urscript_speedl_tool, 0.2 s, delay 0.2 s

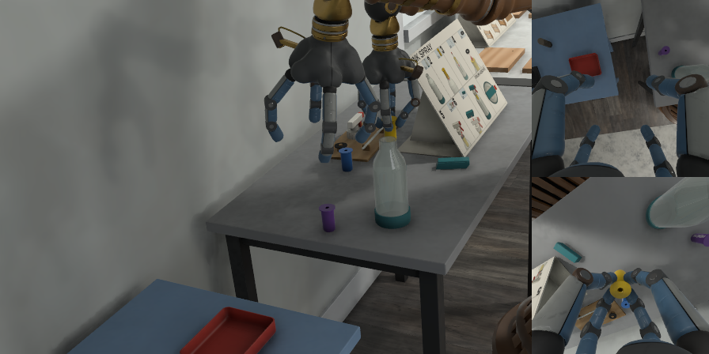R 216 635 1654, -1 100 1, -97 -1 25, 24, tips 0 -22 178, 22 0 179, 0 22 179, -22 0 179. L 35 473 1217, -18 98 11, -4 -12 99, 128, tips 0 74 179, 74 0 179, 0 -74 179, -73 0 179. Base. Camera 809, -5 41 91, 99 13 0

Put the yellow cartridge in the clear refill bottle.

speedl(in_tool([0.146, -0.034, -0.115, 0.02, -0.03, 0.71]), a=5) # right
rq_move(243) # right
set_thumb([0.000, 0.000, 0.000]) # right
set_index([0.000, 0.000, 0.000]) # right
set_middle([0.000, 0.000, 0.000]) # right
set_ring([0.000, 0.000, 0.000]) # right
speedl(in_tool([0.000, 0.000, 0.000, 0.00, 0.00, 0.00]), a=5) # left
rq_move(88) # left
set_thumb([0.000, 0.000, 0.000]) # left
set_index([0.000, 0.000, 0.000]) # left
set_middle([0.000, 0.000, 0.000]) # left
set_ring([0.000, 0.000, 0.000]) # left
set_base([0.000, 0.000, 0.00])
